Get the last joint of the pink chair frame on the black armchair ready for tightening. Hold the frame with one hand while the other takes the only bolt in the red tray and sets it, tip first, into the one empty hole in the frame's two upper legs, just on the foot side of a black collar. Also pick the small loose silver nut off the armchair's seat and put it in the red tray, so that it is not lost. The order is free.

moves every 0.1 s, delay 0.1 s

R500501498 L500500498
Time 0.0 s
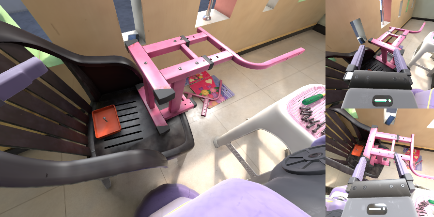C558 R536512307445550567574492567068e591536272 L455523284543507590588521457068e427571223

R500503498 L500503499e497502496
R499511499e497510505 L499511499e489506489
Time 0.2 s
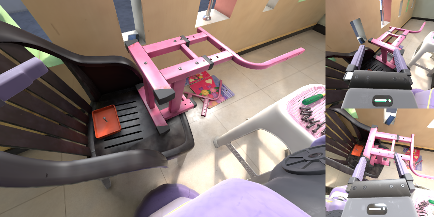C558 R536512307445550567574492567068e591536272 L455523284543508590588521457068e426571222

R499518499e495518509 L499518499e485511488
R500519499e495520509 L499520499e483510488
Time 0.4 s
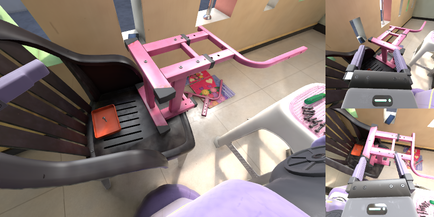C558 R534515307445550567574492567068e589539273 L454526284543508590588521457068e421572218

R501515498e496517508 L499516499500500499500e483504486
R501508496e497510505 L499510499e491502491
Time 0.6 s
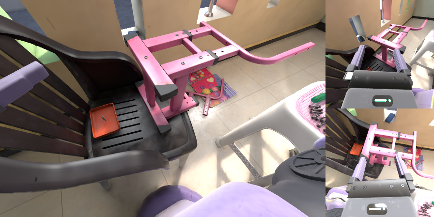C558 R539510305446550567574492566068e592535273 L457522283543508590587520456068e421564214

R501502496e498503503 L501503498
hold
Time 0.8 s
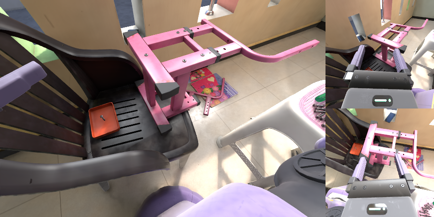C558 R540509309445550567574492567068e593535278 L459521287542508590588520457068e422563216

hold
hold
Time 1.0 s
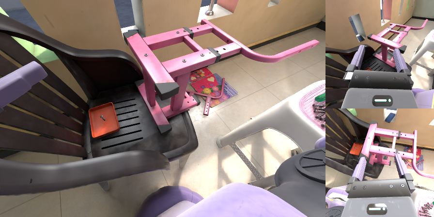C558 R540509309445550567574492567068e593535279 L459521287542508590588520457068e423563216

hold
R499501499
R497502500500499500500
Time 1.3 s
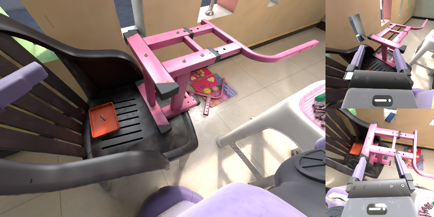C558 R540510309445550567574492567068e593535279 L459521287542508590588520457068e423563216

R494504503499497501500
R490506506497496502500e495507507
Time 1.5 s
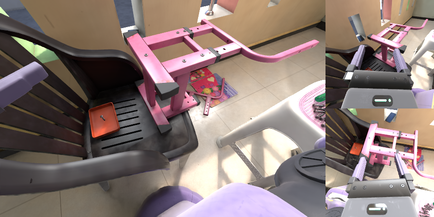C558 R538511311442550564572494569068e593535279 L459521287542508590588520457068e423563216

R484509508497495503500e492507509
R479512509497493503500e491508509
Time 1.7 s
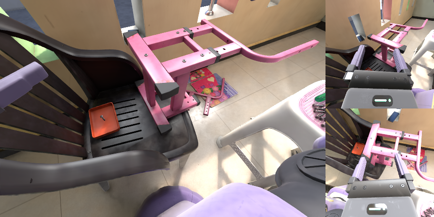C558 R535512313439551561570496572068e591537281 L459521287542508590588520457068e423563216

R474515510496491503500e489510511
R469517509496490503500e486509513
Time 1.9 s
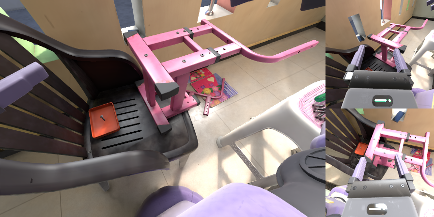C558 R527517316433551554563501578068e589539283 L459522287542508590588520457068e423563216

R464519507496489503500e484509514
R459520505497488502500e482509516
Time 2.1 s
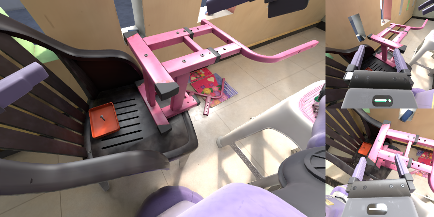C558 R519521318428552546556505583068e586541286 L459521287542508590588520457068e423563216

R456521501498487501500e479508517
R454521497498486500500e478507517
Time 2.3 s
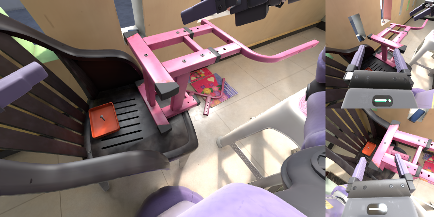C558 R511524318425552540550506586068e582542289 L459521287542508590588520457068e423563216

R454521493499486499500e477505517
R457522489501486499500e476505515
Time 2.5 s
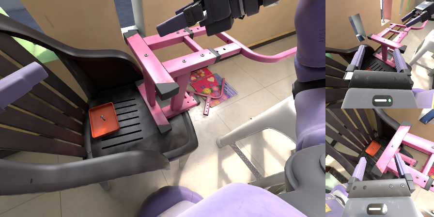C558 R498530317421554529538506592068e578542293 L459522287542508590588520457068e423563216

R461521487501487498500e477504514
R465519486501488498500e479502512
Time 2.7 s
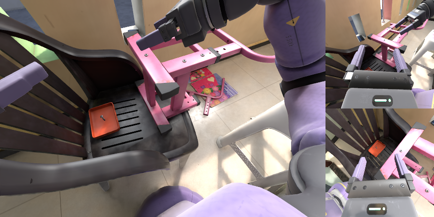C558 R492534315420555524531505595068e574543295 L459521287542508590588520457068e423563216

R471517486502490498500e481501510 L502499497500501501500
R478515487502492497500e484501508
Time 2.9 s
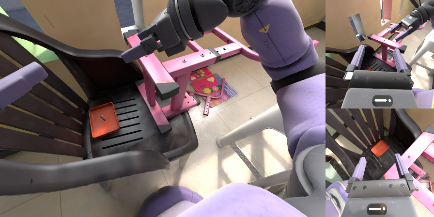C558 R485538312419556518524503597068e570542297 L459521286542508590588521457068e423563216

R484512489502494498500e486501506 L501500498
R490508492501496499500e490502504
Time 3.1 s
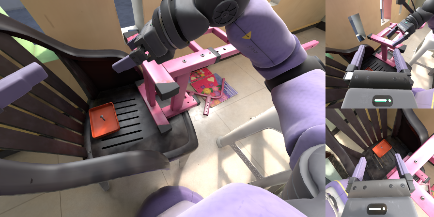C558 R481541310419557515519502598068e568542298 L459521286543508590588521457068e423563216

R496504496
hold
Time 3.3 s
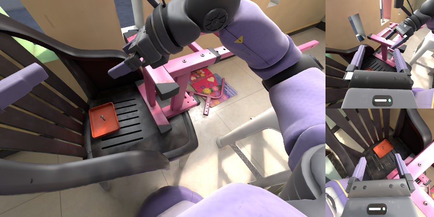C558 R480542309419557514518501598068e567542299 L459522286543508590588521457068e423563216

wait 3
R501500498
R501499497
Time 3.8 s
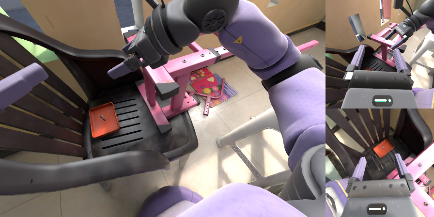C558 R480542309419557514518501598068e567542299 L459522286543508590588521457068e423563216

hold
R501500498
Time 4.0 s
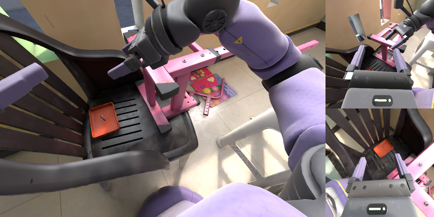C558 R480542309419557514518501598068e567542299 L459521286543508590588521457068e423563216

hold
hold
R494508494499501502500
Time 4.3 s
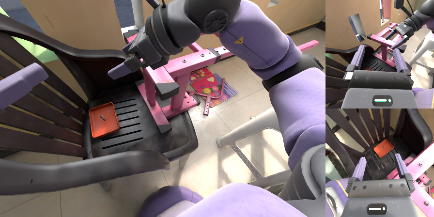C558 R480542309419557514518501598068e567542299 L459522286543508590588521457068e423563216

R486518490497503504494
R480525485495506506500
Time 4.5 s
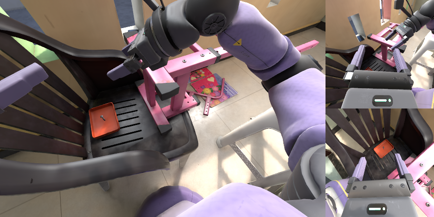C558 R478544307418556514519503598068e566545298 L459522286543508590588521457068e423563216

R477530481494507508494
R475533480494507508500
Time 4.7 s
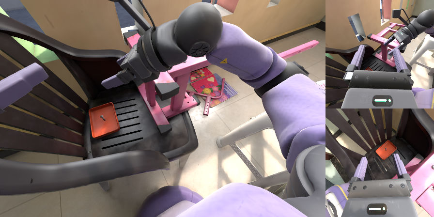C558 R472552303416551516525510596058e563551297 L459522286543508590588521457068e423563216

R474534480494506508495
R473535480495504506500
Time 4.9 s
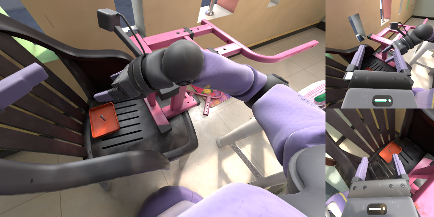C558 R467558300414548518528515595053e558560295 L459522286543508590588521457068e423563216

R473536481496502504492
R473537483498497501500
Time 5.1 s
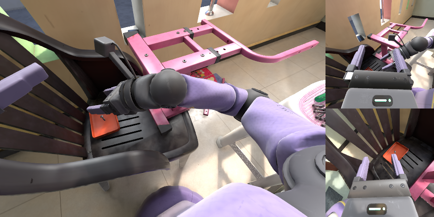C558 R460568295412544518529521593045e553567290 L459522286543508590588521457068e423563216

R473538485501493498493e479512493
R474540487504490497500e479505498
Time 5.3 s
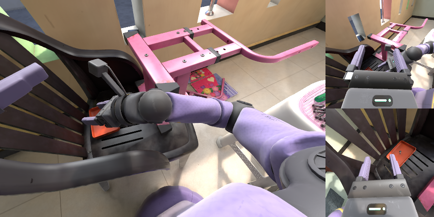C558 R455574293412545515526521594039e549570288 L459522286543508590588521457068e423563216

R475540489507487497494
R479538491508487497500
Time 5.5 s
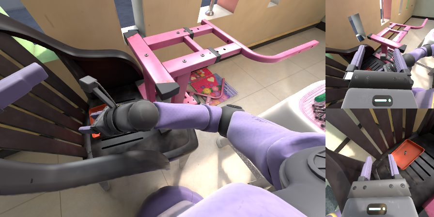C558 R449583290412546509519517597032e545571288 L459521286543508590588521457068e423563216

R483534493507488498500
R488524495505491499500
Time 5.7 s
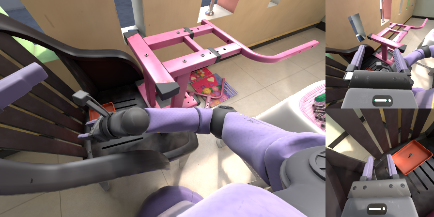C558 R443592288412548501507510599032e541571287 L459521286543508590588521457068e423563216

R493515498504494499500
R497509498
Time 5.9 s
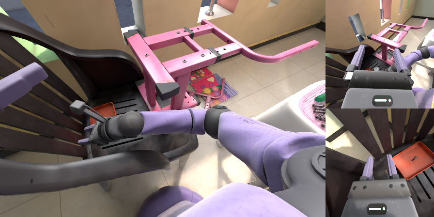C558 R441595287412548499503507600032e539571288 L459521286543508590588521457068e423563216

R500504498501498500497
R501501498501499500497
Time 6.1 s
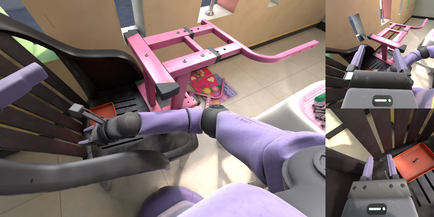C558 R440597287412548498501506600032e539570288 L459521286543508590588521457068e423563216

hold
hold
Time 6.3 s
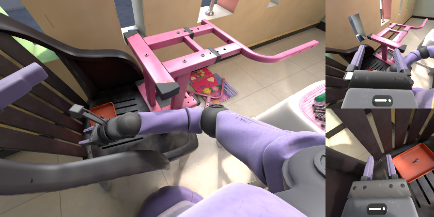C558 R440597287412548498501505600029e538570288 L459521286543508590588521457068e423563216

hold
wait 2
R500506498498500497500
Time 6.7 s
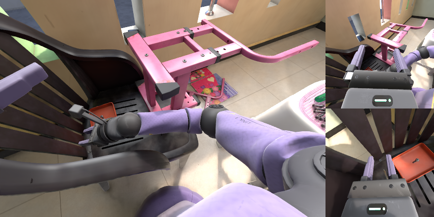C558 R440597287412548498501506600029e538571288 L459521286543508590588521457068e423563216

R498514497496501492500
R497521496495502488500
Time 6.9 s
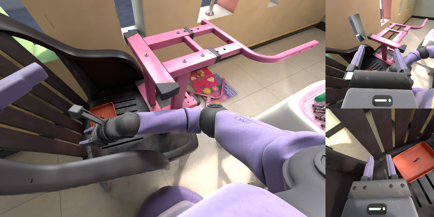C558 R440600287415553497502508600029e536570288 L459521286543508590588521457068e423563216

R496525495494503486500
R496527495494502485500
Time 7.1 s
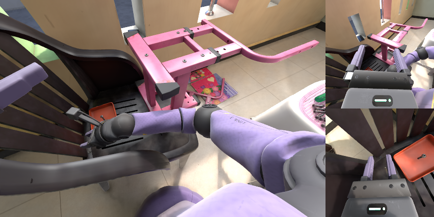C558 R438607286423564496506514599029e532570287 L459521286543508590588521457068e423563216

R496528494494501484497
R496527493496496487500
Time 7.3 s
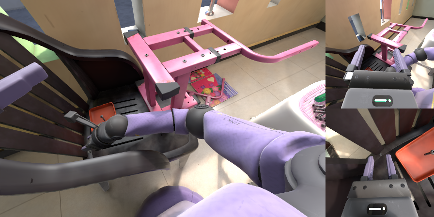C558 R437612285429571494508517598029e526569286 L459521286543508590588521457068e423563216

R496524494499490491500
R498514496503487498500
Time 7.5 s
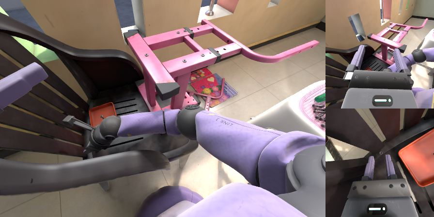C558 R435618284436575488502518598026e521567285 L459521286543508590588521457068e423563216

R500505497505485504500
R501500497506485507500
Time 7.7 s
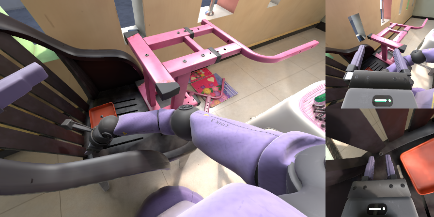C558 R435623284435574484492514599026e519569283 L459524286544508589587521455068e422566216

R501498497506485508500
R502498497505486507500
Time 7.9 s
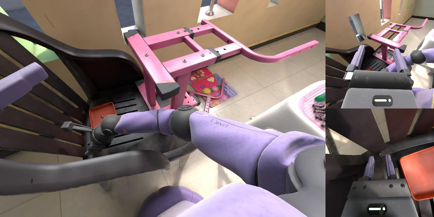C558 R435620284433571479478509597026e519567284 L459521286543508590588521457068e423563216

R502497497505488507500
R503497497504490506500
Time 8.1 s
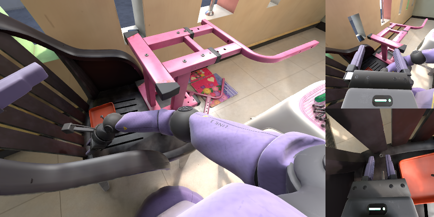C558 R434620284431568474467503594026e519567284 L459521286543508590588521457068e423563216

R503498497503493503500
hold
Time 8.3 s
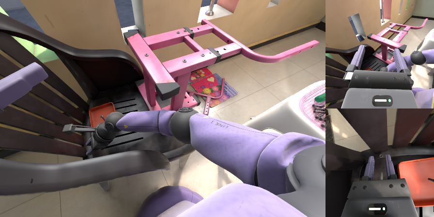C558 R434620284431567472463501593026e519568283 L459521286543508590588521457068e423563216

R503498498501499501500
R503498498
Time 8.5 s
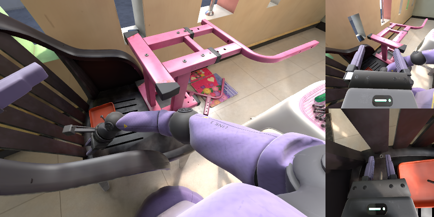C558 R434620284431567472462500593026e519568283 L459521286543508590588521457068e423563216

hold
hold
R499503498500501499496
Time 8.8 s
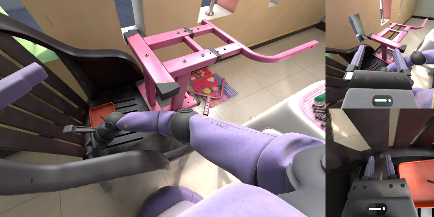C558 R434620284431567472462500593026e519568283 L459521286543508590588521457068e423563216

R496509497
R497509496501501500500
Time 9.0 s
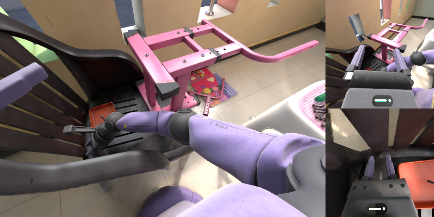C558 R433622284431567472463501593025e516568281 L459521286543508590588521457068e423563216

R500506496501501500496
R502504497
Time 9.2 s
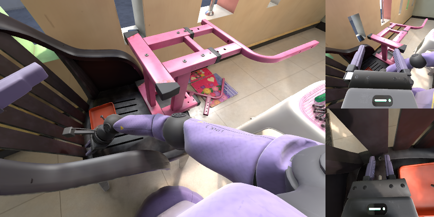C558 R432624283431567473464500593018e514568279 L459521286543508590588521457068e423563216

R502502497
R503500497500500500500
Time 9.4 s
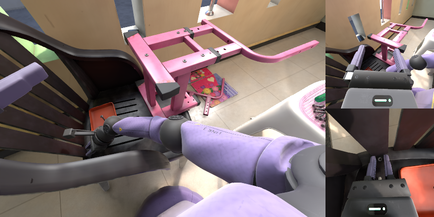C558 R431626283431567473464500593018e512568277 L459521286543508590588521457068e423563216

hold
R505498497
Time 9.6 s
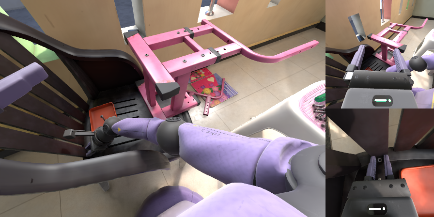C558 R431626283431567473463500593018e511568277 L459521286543508590588521457068e423563216

hold
hold
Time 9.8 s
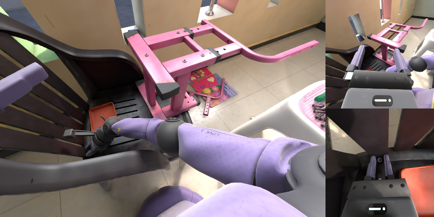C558 R431626283431567473463500593018e511568277 L459521286543508590588521457068e423563216

R505498497500500500496
hold
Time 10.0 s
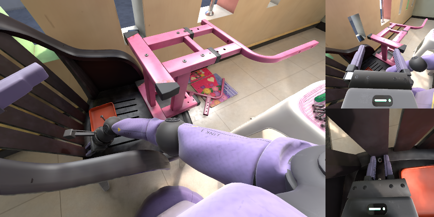C558 R431626283431567473463500593018e511568277 L459521286543508590588521457068e423563216

hold
R505498497500500499496
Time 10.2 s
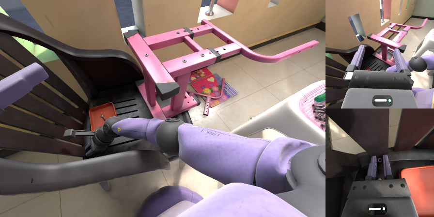C558 R431626283431567472463500593014e511568277 L459521286543508590588521457068e423563216

hold
R505498497501501500497
